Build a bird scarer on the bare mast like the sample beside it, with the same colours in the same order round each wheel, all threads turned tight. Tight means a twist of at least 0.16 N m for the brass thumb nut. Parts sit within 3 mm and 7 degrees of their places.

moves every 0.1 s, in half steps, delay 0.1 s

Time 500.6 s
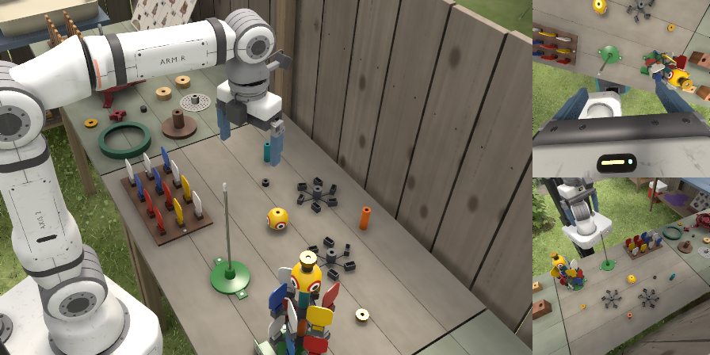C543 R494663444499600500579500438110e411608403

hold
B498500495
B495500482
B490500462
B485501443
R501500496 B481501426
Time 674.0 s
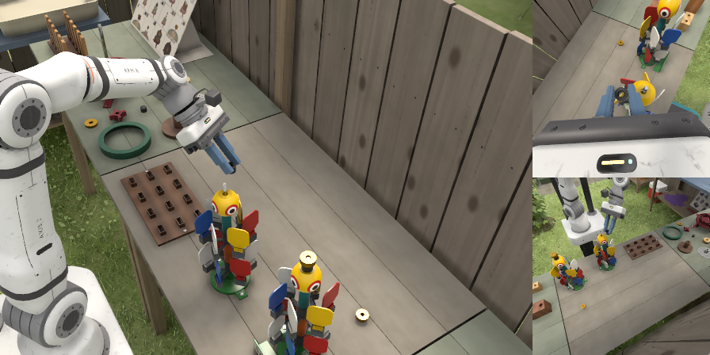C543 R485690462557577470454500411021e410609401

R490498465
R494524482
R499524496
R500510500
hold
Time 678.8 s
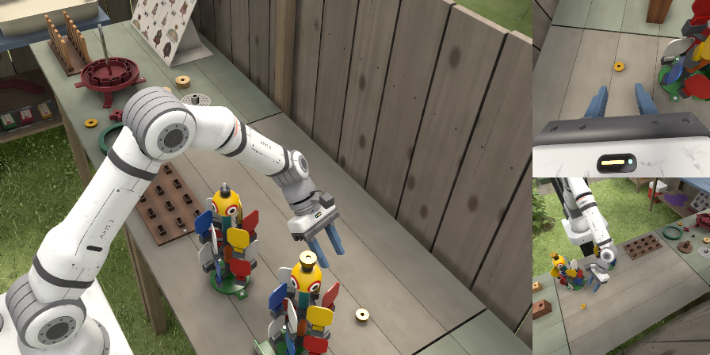C543 R542743439544577453428499431044e459635428

R555582454500502500500
R543570459
R531552469
R515526483
R505508495
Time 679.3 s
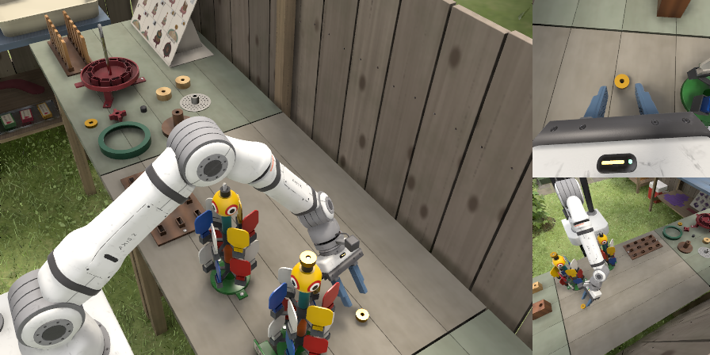C543 R555763428543577452426499433044e474649427

hold
hold
R505514489
R511530480500502500500
R518538476
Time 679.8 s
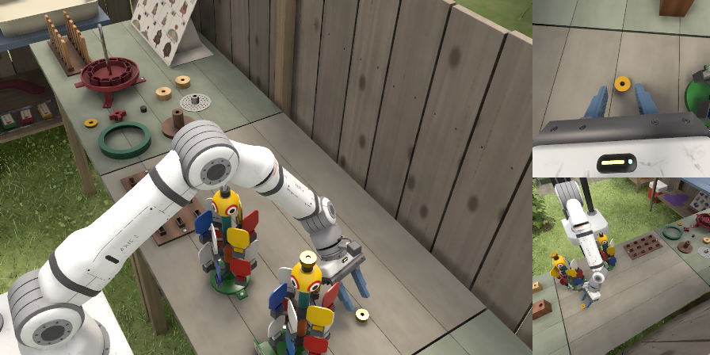C543 R556765427543577452426499432044e476650426

R519532480
R511518488
R503506495
hold
hold
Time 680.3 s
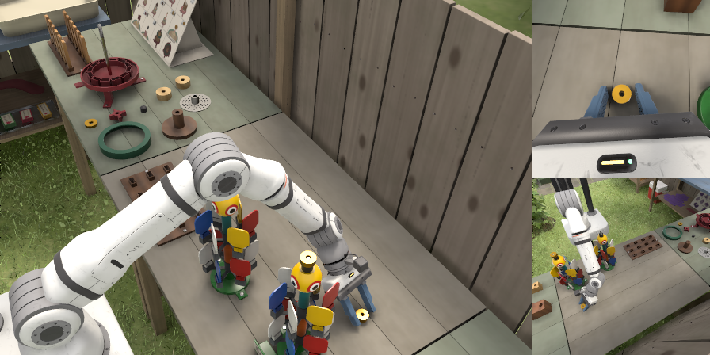C543 R560772422543577452426499433044e480655425

R498500500500500500460
R498498500500500500460
R500498500500500500460
R500500500500500500460
R500500500
hold
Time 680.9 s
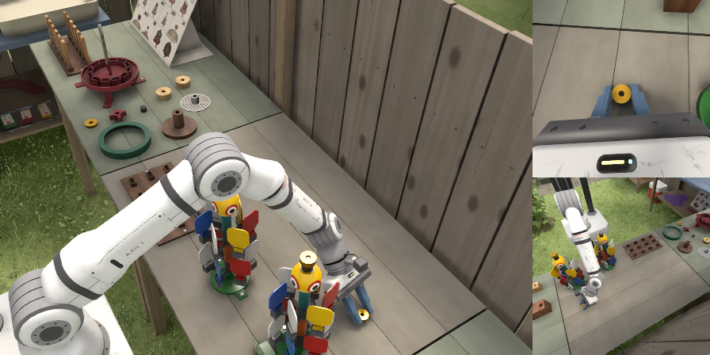C543 R560772422543577452426499433029e480655425

R500496500
R500474500
R498448501
R490420506
R482404514
R469402523
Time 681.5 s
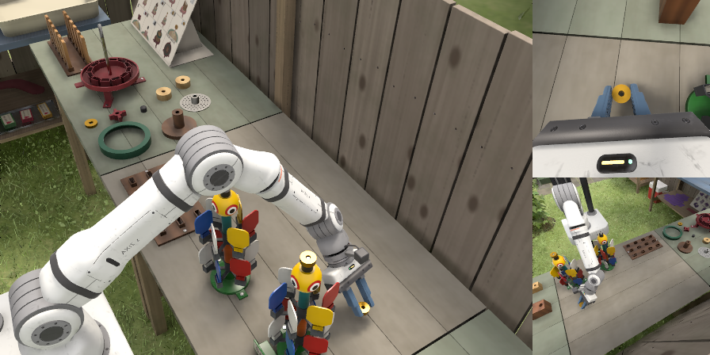C543 R559762423543577452426499433029e476649424

R457410530
R447418540
R439426545
R435430545500500500500
R433432545
